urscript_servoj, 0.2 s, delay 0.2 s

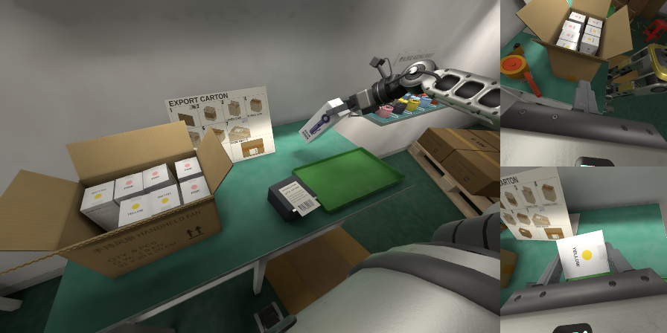R joints 106 94 -104 84 -65 48 -31, 483 -545 261, 73 21 -65, 22 -97 -6, 73. L joints 69 77 -63 71 -42 96 -89, 424 395 276, 4 -82 -58, -100 -5 0, 0. Torso joints 424. Base. Head -26 44. Camera 114 -36 521, 65 -31 -70, -43 -90 0
servoj([1.8439, 1.6404, -1.8230, 1.4705, -1.1306, 0.8314, -0.5415]) # right
rq_move(86) # right
servoj([1.1999, 1.3415, -1.0951, 1.2348, -0.7257, 1.6813, -1.5514]) # left
rq_move(255) # left
set_torso([0.424])
set_base([0.000, 0.000, 0.0000])
set_head([-0.4462, 0.7682])

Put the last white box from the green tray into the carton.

servoj([1.7981, 1.5721, -1.8356, 1.5828, -0.8332, 0.5645, -0.8064]) # right
rq_move(89) # right
servoj([1.1990, 1.3426, -1.0951, 1.2353, -0.7248, 1.6810, -1.5525]) # left
set_base([0.000, 0.000, 0.0002])
